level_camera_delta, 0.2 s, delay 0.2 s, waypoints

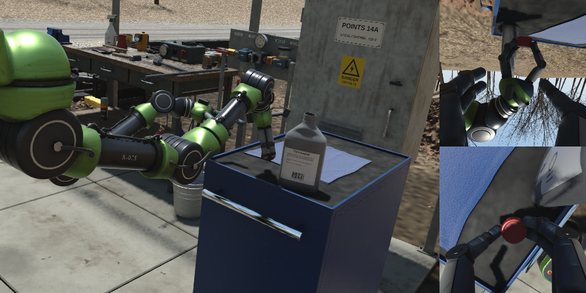R 194 445 1293, 30 96 0, -2 0 -100, 30, tips 0 -24 144, 12 23 146, -12 25 146. L 81 382 1316, 89 17 -42, 42 0 91, 81, tips 0 50 146, 12 -49 147, -12 -49 147. Camera 1428, 3 32 95, 100 -10 0

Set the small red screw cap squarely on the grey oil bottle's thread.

R497347475499476504485t500519493i500484495m500482494 L558501462500499500499t500500500i500500500m500500500
